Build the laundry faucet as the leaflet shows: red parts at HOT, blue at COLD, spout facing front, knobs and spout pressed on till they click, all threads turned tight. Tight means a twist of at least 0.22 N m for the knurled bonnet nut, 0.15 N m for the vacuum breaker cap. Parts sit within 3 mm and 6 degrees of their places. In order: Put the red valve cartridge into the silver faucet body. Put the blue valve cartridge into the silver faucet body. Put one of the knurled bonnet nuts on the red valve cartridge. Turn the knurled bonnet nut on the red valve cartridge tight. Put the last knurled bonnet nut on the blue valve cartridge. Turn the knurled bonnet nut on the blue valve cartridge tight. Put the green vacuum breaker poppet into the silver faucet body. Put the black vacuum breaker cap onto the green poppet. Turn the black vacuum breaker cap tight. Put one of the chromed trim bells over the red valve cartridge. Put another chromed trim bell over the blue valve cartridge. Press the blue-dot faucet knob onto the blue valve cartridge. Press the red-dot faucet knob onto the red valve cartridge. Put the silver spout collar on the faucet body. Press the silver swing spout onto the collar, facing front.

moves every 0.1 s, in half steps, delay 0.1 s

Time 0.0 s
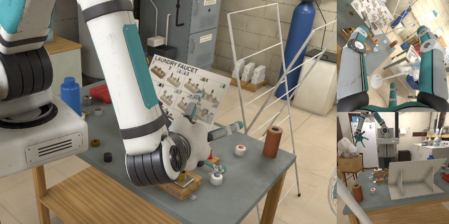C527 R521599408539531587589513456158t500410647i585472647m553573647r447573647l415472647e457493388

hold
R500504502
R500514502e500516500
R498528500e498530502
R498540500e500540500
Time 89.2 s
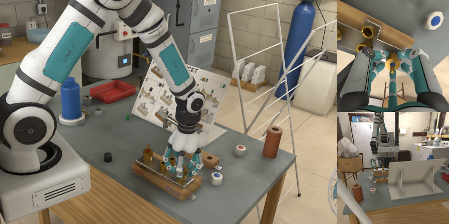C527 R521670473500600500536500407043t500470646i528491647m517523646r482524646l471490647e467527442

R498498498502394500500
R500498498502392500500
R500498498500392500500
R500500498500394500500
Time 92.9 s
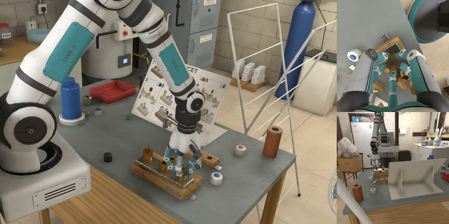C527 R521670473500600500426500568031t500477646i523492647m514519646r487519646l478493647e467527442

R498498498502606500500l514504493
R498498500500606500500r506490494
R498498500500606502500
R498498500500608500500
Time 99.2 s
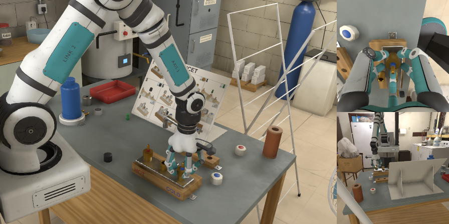C527 R521671473500600500400500499043t500470647i528491647m517523647r483524647l472491646e467527442

R498498498500466500500
hold
hold
Rt500503499i497501499m499498500r501498500l501500500
R498498498500502500500t500506499i494502499m497496500r503496500l504501500
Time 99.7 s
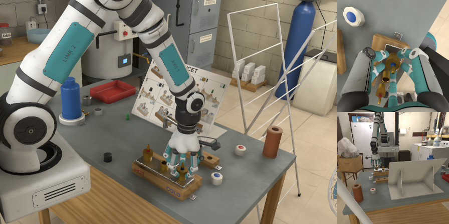C527 R521671473500600500403500475043t500471647i528491647m517523647r483524647l472491646e467527442

Rt500506500m497496500
R500500498500506500500i495501500m497496500r503496500l504501500
R500500498500518500500t500499500i500499500m497495500r503496500l504501500
R498498498500534500500m500499500r500499500l504501501
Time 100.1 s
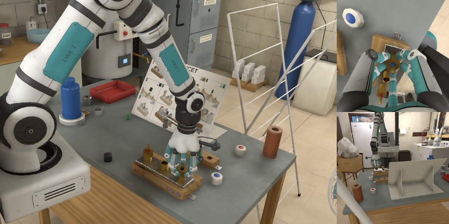C527 R521671473500600500402500479034t500476647i524492647m515520647r486520647l476492646e467527442

R498498498500562500500l504501500
R500500500500588500500t500504499i496502498m496496497r502496498l503501498
R500500498500598500500t500508498i491503497m493492496r506492496l507502496
R500498498500600500500t500510496i487505494m490488493r508489493l511503493
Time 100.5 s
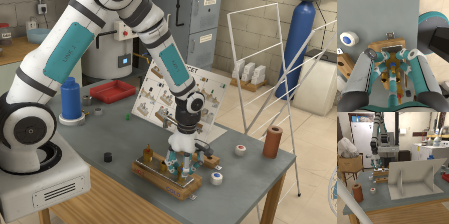C527 R521671474500600500405500531033t500475646i524492646m515519647r486519647l477493647e467527442

R498498498500602500500i487505494m490488493r508489494l512503494
R498498498500602498500t500509496
R498498498500602500500l511502495
R498498498500600500500
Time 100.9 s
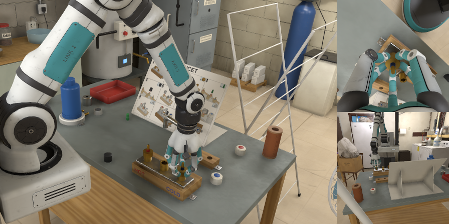C527 R521671473500600500444500583030t500476646i522492646m514518647r486518646l478494646e467527442

R498498498500600500500i489505495
R498498498500602500500
R498500498500602500500
R498500498500600500500
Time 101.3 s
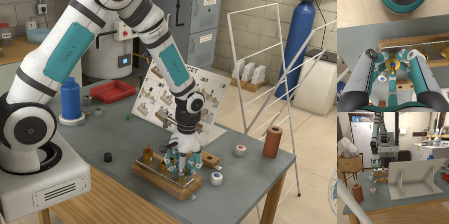C527 R521671473500600500517500598030t500476646i522492646m514518647r486518646l478494646e467527442

R498498498500600500500
R498498498500594500500
R498498498500560500500
hold
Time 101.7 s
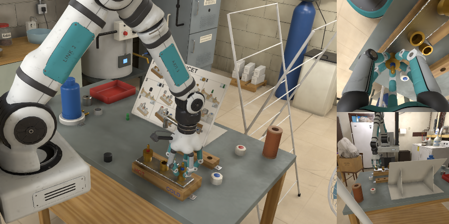C527 R521671473500600500582500557030t500476646i522492646m514518647r486518646l478494646e467527442

hold
R498498500502500500500r509491494
hold
R498498498500500500500
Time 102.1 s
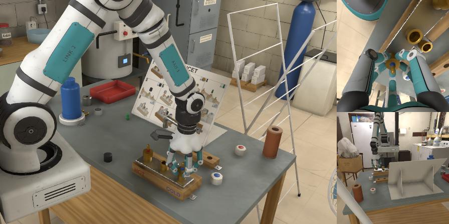C527 R521671473500600500585500553030t500476646i522492646m514518647r486518646l477493646e467527442

hold
hold
R498500500500506500500t500511495i486505493m490487492r511489493l513503494
R498500500500514500500t500514493i482506490m487483489r513486490l517505491
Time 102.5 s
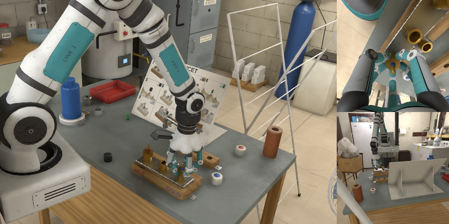C527 R521671473500600500585500553030t500476646i522492646m514518647r486518646l477494646e467527442

R498498500500530500500i482507490r514485490
R498498500500546500500
R498498498500554500500m487483488r514485489l518504491
R498498498500556500500
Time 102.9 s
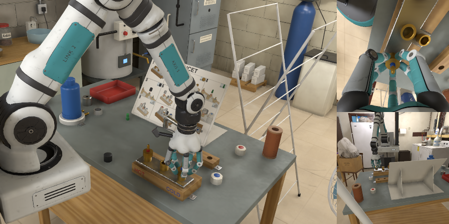C527 R521671473500600500596500529030t500477646i522492646m514518647r487518646l477494646e467527442

R498498500502556500500
R498498500502556500500
R498498500500556500500
R498498500500554500500
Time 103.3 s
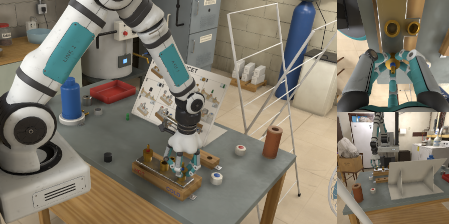C527 R521671473500600500599500487029t500477646i522492646m514518647r487518646l478494646e467527442

R498498500500554500500
R498498500500556500500
R498498500500556500500t499514493i482509490m485484489r511484490l517502492
R498498500502556500500
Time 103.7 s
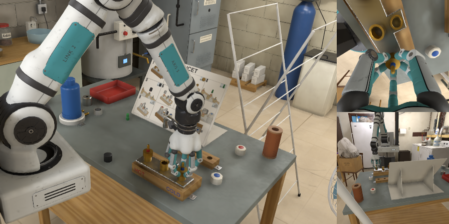C527 R521671473500600500586500448030t500477646i521491646m515517647r489519646l478496646e467527442

R500498500502556500500i483511490r510483490l518499492
R500500500500552500500i483512489m483485488r509482489
R500500500500540500500i484514489r507480489
R500498500500528500500
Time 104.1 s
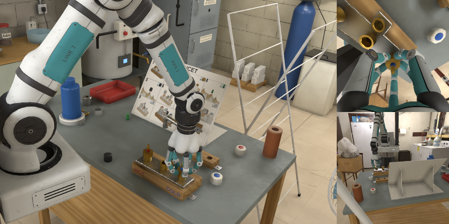C527 R521671473500600500560500420030t500477646i521489646m516516647r491521646l478496646e467527442

R498498498500496500500i485515490m481487489r504479490l518496492
Ri485511491r504478490
hold
hold
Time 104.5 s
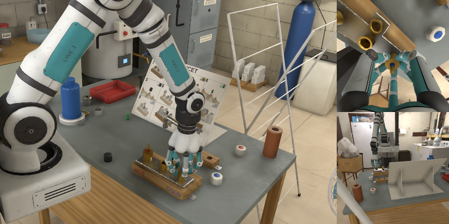C527 R521671473500600500560500420029t500477646i521495645m514516646r489520647l476495647e467527442

Rt500515492i486508492m482489489r505478489l520496491
R498498498500500500500
hold
hold
Ri487507492m483490490r505478488l520496491
R498498498500500500500
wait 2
Ri487506493m484490491r505477488l521496491
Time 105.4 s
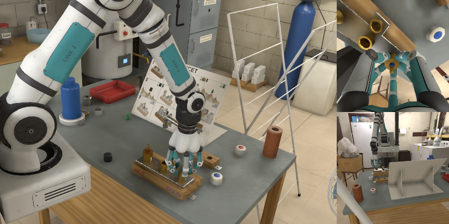C527 R521671473500600499561500420029t500476646i520494645m513516646r488519647l476495647e467527442

Rt500515492i488506494m487490491r506479489l520498491
Rt500507496i494503497m493496496r503490495l509499496
R495500497t500501500i500501500m500500501r501500500l500501500
Rt500499500i501500500m500501500r500501500l499500500
R495500497500502500500m500501500r499500500
R496500497i500500499l499498500
Rt500498500i501500499m499501499r498500499l499498500
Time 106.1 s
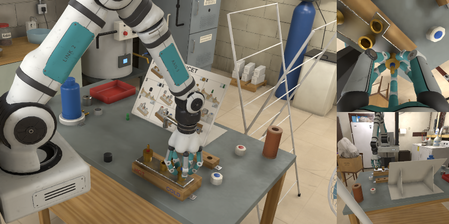C527 R521671473500600500560499420034t500475647i522494646m515518647r488522647l474495647e467527442

Rt500494500i505499500m502504499r495503499l495498500
Rt500494500i507497500m504507499r493504499l496497500
Rt500497500i507497501m504508499r495503500
Ri503498501m502504500l499498500
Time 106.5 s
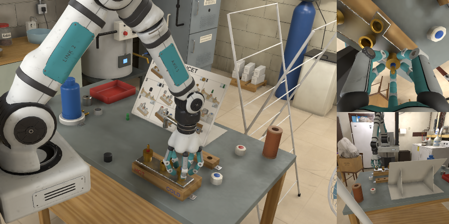C527 R521671473500600499560499420041t500470647i526493645m516521646r484524646l471493647e467527442

Rl500499500
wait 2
R498496498
R498486498r500499500
R500470498
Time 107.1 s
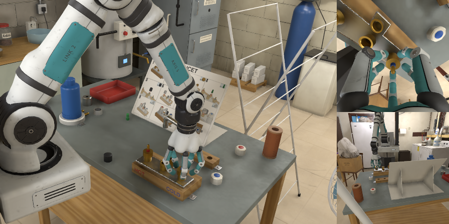C527 R521670473500600499560499420046t500470647i529491646m518526646r482525646l470491647e467527442

R498454500505500495500
R498446502511500486500
R494448509515498478500
R492456519516496473500
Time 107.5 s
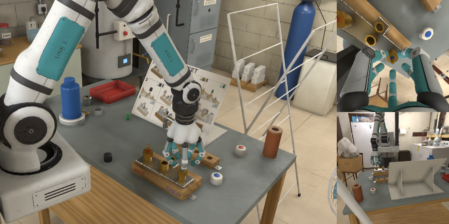C527 R521661474508600505560499420046t500470647i529491646m518526646r482525646l470491647e460522438

R490464529518494471500
R489472535520490473500
R487480542520488473500
R484484548520488473500
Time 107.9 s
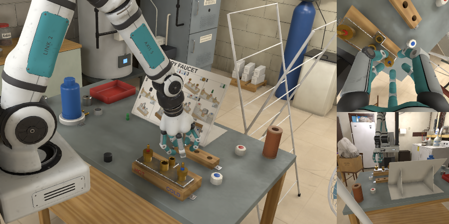C527 R519653482527594519564497423046t500470647i529491646m518526646r482525646l470491647e449517434

R481488553520486473500
R480492557519484475500
R475496564519484475500
R469498571521480478500
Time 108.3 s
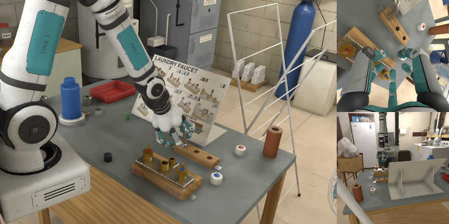C527 R516651494542584535571493430046t500470647i529491646m518526646r482525646l470491647e445515434

R466498577521478478500
R462502578518476479500
R457504581516474481500
R453506584514474482500
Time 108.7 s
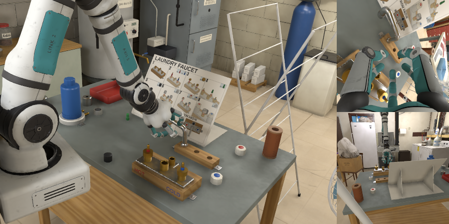C527 R509651512548571552580489441046t500470647i529491646m518526646r482525646l470491647e446517441

R450508586512472482500
R448512587509472484500
R448516585507472487500
R448518585502472488500
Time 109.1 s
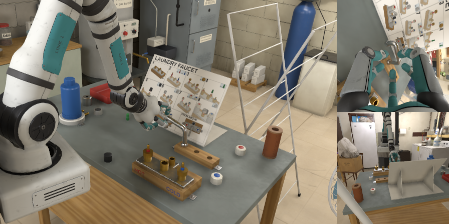C527 R498653532544560566589482457046t500470647i529491646m518526646r482525646l470491647e447522453

R449520584498472489500
R451522584496474491500
R451524582491474492500
R451526582487474493500
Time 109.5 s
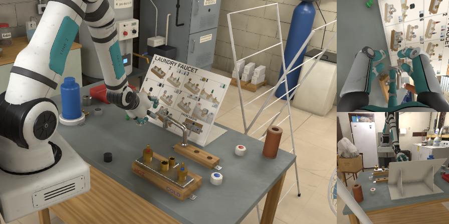C527 R487658551535559573593474476046t500470647i529491646m518526646r482525646l470491647e446529464

R453524582483476495500
R456520579478476496500
R457514571474478499500
R463508562471480500500
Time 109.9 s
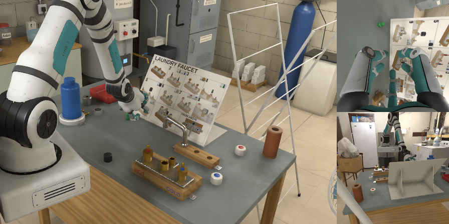C527 R477664570525568569595468497046t500470647i529491646m518525646r482525646l470491647e444535474

R467504555469480502500
R474502550469482502500
R477500544469484502500
R474500538469484504500
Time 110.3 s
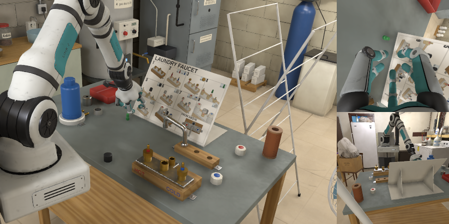C527 R471666582516583554594471517046t500470647i529491646m518525646r482525646l470491647e441539479

R477500534471486504500
R482500529471488504500
R485500525469488504500
R487502522469486504500
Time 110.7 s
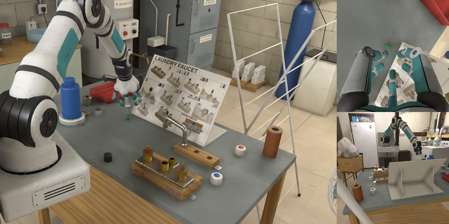C527 R466667589508594534592480533046t500470647i529491646m518525646r482525646l470491647e440547486

R490504518469488504500
R493504515470488506500
R494508511470490506500
R497512505473492505500
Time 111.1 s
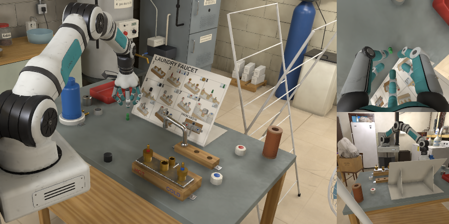C527 R464669593502599512589493545046t500470647i529491646m518525646r482525646l470491647e441560494

R498520500481494502500
R498528498491496502500
R499524496
R499510496
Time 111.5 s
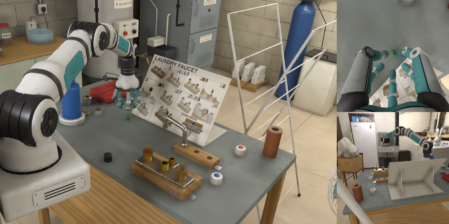C527 R463674593500600500587501549046t500470647i529491646m518525646r482525646l470491647e442575500

hold
R498498498
hold
R502506498
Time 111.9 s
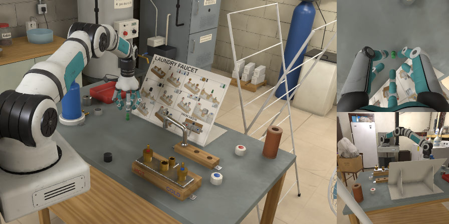C527 R463675593500600500587501549046t500470647i529491646m518525646r482525646l470491647e442576500

R504518499502500498500
R504528499
R502530498
R500528498
